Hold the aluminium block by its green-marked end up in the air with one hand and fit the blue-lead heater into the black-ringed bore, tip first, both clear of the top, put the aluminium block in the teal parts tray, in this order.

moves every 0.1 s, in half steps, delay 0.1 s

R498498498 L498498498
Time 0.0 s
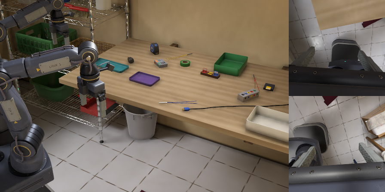C531 R451684531500600500569500427110e376639518 L392679678500600500569500428110e327646643

R498496498 L498494498
R498486498e500486500 L498484498e500486500
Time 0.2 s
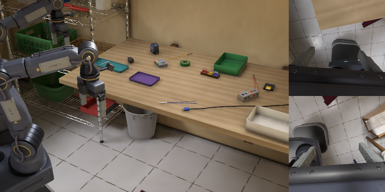C531 R451683531500600500569500427110e376639518 L392679678500600500569500428110e327646643

R498472500e500470500 L498472500e500470500
R498460500e500460500 L498460500e500460500
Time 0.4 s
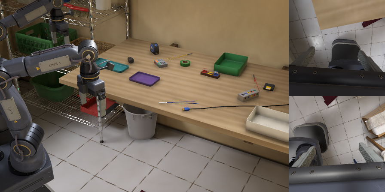C531 R451681531500600500569500427110e376638518 L392677678500600500569500427110e327645643

R498450498e502458500 L498450498e504460500
R500448498e504460500 L498448498e504460501
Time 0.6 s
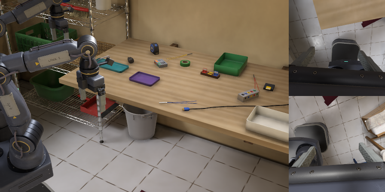C531 R451677531500600500569500427110e376634518 L392672678500600500569500427110e327640643

R500452500e502458500 L500454498e502460502
R498460500e500460500 L500460500e500460500
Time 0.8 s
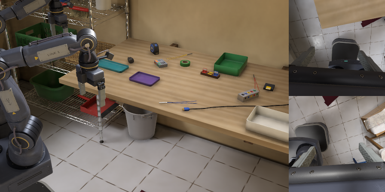C531 R451671531500600500569500427110e376629518 L392666678500600500569500427110e327636643

R496460499e498460500 L498460500e500458500
R496458499e500460500 L498458498e500460500
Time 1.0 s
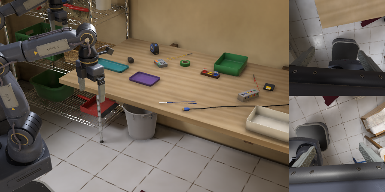C531 R451666531500600500569500427110e376625518 L392662678500600500569500428110e328631643

R498456498e500458500 L498456498e500458500
R500458498e502458500 L498458500e500458500
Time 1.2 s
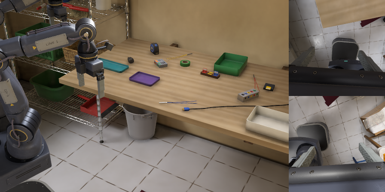C531 R451661531500600500569500427110e376618518 L392656678500600500569500427110e328625643

R498458498e500458500 L498458500e500456500
R498460500e498460500 L498460498e498458500
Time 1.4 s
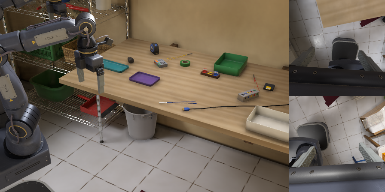C531 R451656531500600500569500427110e376613518 L392651678500600500569500427110e328620643

R498460500e500460500 L498458498e498458500
R498464498e498458500 L498464498e496458500
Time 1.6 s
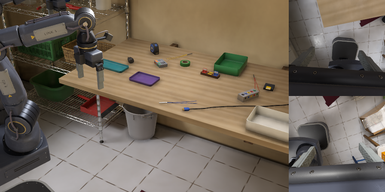C531 R451653531500600500569500427110e376611518 L392648678500600500569500427110e327618643

R498476498e498466500 L498476498e494464499
R498488498e498484500 Le498482498
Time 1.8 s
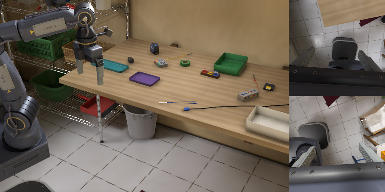C531 R451649531500600500569500427110e376605518 L392644678500600500569500427110e327611643

hold
hold
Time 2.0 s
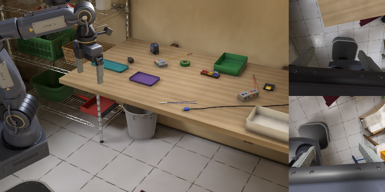C531 R451649531500600500569500427110e376604518 L392644678500600500569500427110e327611643

hold
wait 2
B501496503
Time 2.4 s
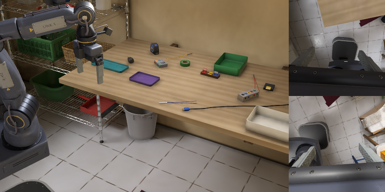C531 R451649531500600500569500427110e376605518 L392644678500600500569500427110e327611643

B502489507
B504480512
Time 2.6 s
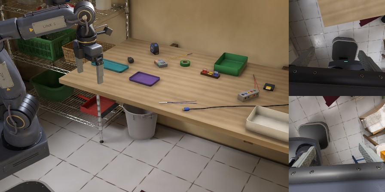C531 R451648531500600500569500428110e376605518 L392644678500600500569500428110e327611642

B506472518
B508466523
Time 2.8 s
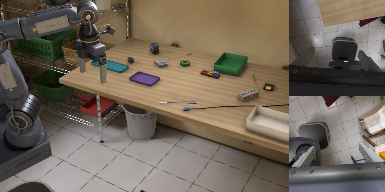C531 R457648531500600500571500429110e384605515 L393644676500600500571500429110e331611638

L500498498 B509459527
B510452531
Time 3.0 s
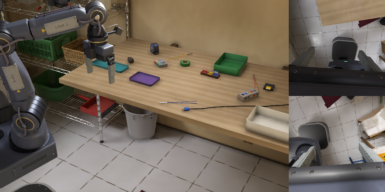C531 R463648531500600500573500431110e388605514 L395644674500600500573500431110e333611635

B512448534
B514443537
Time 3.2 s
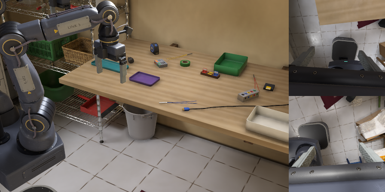C531 R473648531500600500576500435110e399605510 L399644671500600500576500435110e338611629

B514439539
B515435543
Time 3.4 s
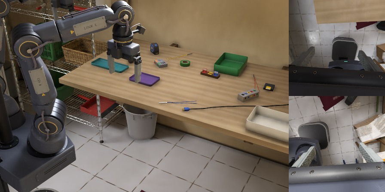C531 R488648532500600500580500440110e420605505 L405644666500600500580500440110e349611618

B515434543
B516431545
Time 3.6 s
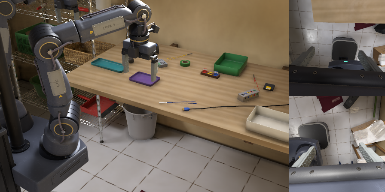C531 R499649533500600500583500444110e428605504 L409644663500600500583500444110e353611615

B516432545
B517432544
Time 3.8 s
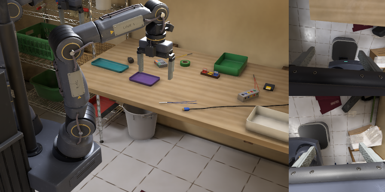C531 R513648536500600500587500450110e445605502 L414644659500600500587500450110e362611607

B516435542
B515435542
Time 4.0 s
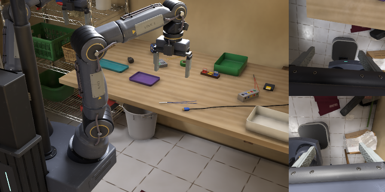C531 R528649539500600500590500456110e461605501 L421644656500600500590500456110e372611601

B514439540
B512446535
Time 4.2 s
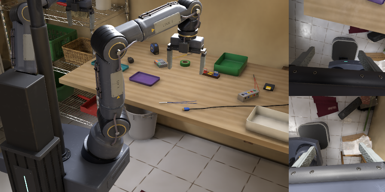C531 R545649545500600500593500464110e485605502 L428644653500600500593500464110e386611592

B511451532
B510456529
